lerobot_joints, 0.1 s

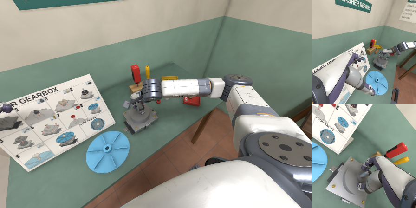R joints 66 50 -77 121 42 -75 63, 514 -144 113, -1 0 -100, 98 18 -1, 47, tips 14 16 125, 24 78 126, 6 78 125, -10 40 58, -22 40 53. L joints 48 71 -28 99 127 -73 7, 478 279 328, -32 -66 -68, -87 49 -7, 96, tips 15 12 123, 21 -106 124, 4 -106 125, -13 -107 122, -28 -104 102. Torso joints 689. Base. Head -28 48. Camera 120 -37 599, 59 -31 -74, -47 -88 0
{"right_j1.pos": 66.0, "right_j2.pos": 49.7, "right_j3.pos": -77.3, "right_j4.pos": 121.5, "right_j5.pos": 41.8, "right_j6.pos": -74.6, "right_j7.pos": 63.0, "right_grip.pos": 49, "right_thumb_x.pos": 14.4, "right_thumb_y.pos": 15.7, "right_thumb_z.pos": 124.5, "right_index_x.pos": 23.8, "right_index_y.pos": 77.6, "right_index_z.pos": 125.8, "right_middle_x.pos": 5.6, "right_middle_y.pos": 77.6, "right_middle_z.pos": 125.2, "right_ring_x.pos": -9.8, "right_ring_y.pos": 40.4, "right_ring_z.pos": 58.3, "right_little_x.pos": -21.9, "right_little_y.pos": 40.1, "right_little_z.pos": 53.3, "left_j1.pos": 47.7, "left_j2.pos": 71.4, "left_j3.pos": -28.2, "left_j4.pos": 98.9, "left_j5.pos": 126.9, "left_j6.pos": -73.5, "left_j7.pos": 6.8, "left_grip.pos": 100, "left_thumb_x.pos": 15.1, "left_thumb_y.pos": 12.1, "left_thumb_z.pos": 123.0, "left_index_x.pos": 21.1, "left_index_y.pos": -105.7, "left_index_z.pos": 124.2, "left_middle_x.pos": 4.0, "left_middle_y.pos": -106.2, "left_middle_z.pos": 125.3, "left_ring_x.pos": -12.6, "left_ring_y.pos": -106.9, "left_ring_z.pos": 121.6, "left_little_x.pos": -28.2, "left_little_y.pos": -104.4, "left_little_z.pos": 102.2, "t1.pos": 689.0, "forward.pos": 0.0, "left.pos": 0.0, "turn_left.pos": 0.0, "pan.pos": -28.0, "tilt.pos": 48.1}

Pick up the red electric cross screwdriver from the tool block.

{"right_j1.pos": 70.5, "right_j2.pos": 49.7, "right_j3.pos": -73.8, "right_j4.pos": 122.1, "right_j5.pos": 48.1, "right_j6.pos": -78.7, "right_j7.pos": 61.0, "right_grip.pos": 49, "right_thumb_x.pos": 15.4, "right_thumb_y.pos": 15.3, "right_thumb_z.pos": 124.5, "right_index_x.pos": 23.8, "right_index_y.pos": 77.5, "right_index_z.pos": 125.8, "right_middle_x.pos": 6.5, "right_middle_y.pos": 77.3, "right_middle_z.pos": 125.7, "right_ring_x.pos": -9.9, "right_ring_y.pos": 40.2, "right_ring_z.pos": 61.9, "right_little_x.pos": -20.9, "right_little_y.pos": 38.8, "right_little_z.pos": 57.1, "left_j1.pos": 47.7, "left_j2.pos": 71.4, "left_j3.pos": -28.2, "left_j4.pos": 99.0, "left_j5.pos": 126.9, "left_j6.pos": -73.5, "left_j7.pos": 6.9, "left_grip.pos": 100, "left_thumb_x.pos": 15.2, "left_thumb_y.pos": 12.2, "left_thumb_z.pos": 123.3, "left_index_x.pos": 21.1, "left_index_y.pos": -105.7, "left_index_z.pos": 124.2, "left_middle_x.pos": 4.0, "left_middle_y.pos": -106.2, "left_middle_z.pos": 125.3, "left_ring_x.pos": -12.6, "left_ring_y.pos": -106.9, "left_ring_z.pos": 121.5, "left_little_x.pos": -28.2, "left_little_y.pos": -104.4, "left_little_z.pos": 102.2, "t1.pos": 689.0, "forward.pos": 0.0, "left.pos": 0.1, "turn_left.pos": 0.0, "pan.pos": -27.9, "tilt.pos": 48.1}
